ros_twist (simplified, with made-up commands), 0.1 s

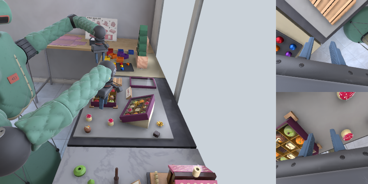R 653 -158 892, -10 3 -99, -30 -95 0, 41. L 579 305 961, 0 0 -100, -86 -51 0, 40. Base. Camera 745 -923 1428, 10 86 -50, 99 -6 9

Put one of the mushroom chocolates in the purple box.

right_twist: {linear: {x: 0.120, y: -0.217, z: -0.029}, angular: {x: -0.13, y: -0.23, z: -0.73}}
right_gripper: {position: 0.041}
left_twist: {linear: {x: 0.000, y: 0.000, z: 0.000}, angular: {x: 0.00, y: 0.00, z: 0.00}}
left_gripper: {position: 0.040}
cmd_vel: {linear: {x: 0.000, y: 0.000}, angular: {z: 0.00}}
